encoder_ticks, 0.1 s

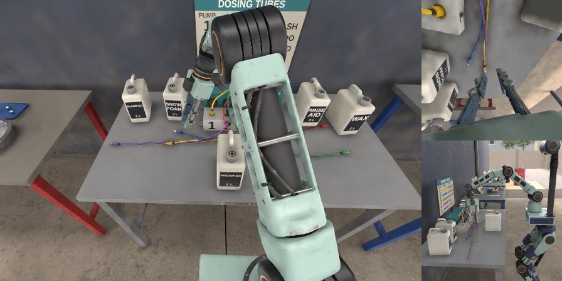R joints -21 45 -11 74 32 71 63, 560 247 930, -18 34 -92, -89 -46 0, 30. Torso joints 317. Base. Camera -2 137 1450, 66 2 -75, 3 -100 0
1805,2555,1921,2895,2407,2852,2759,30,317,0,0,2048

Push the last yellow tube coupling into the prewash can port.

1831,2567,1944,2939,2484,2793,2775,30,317,0,0,2048
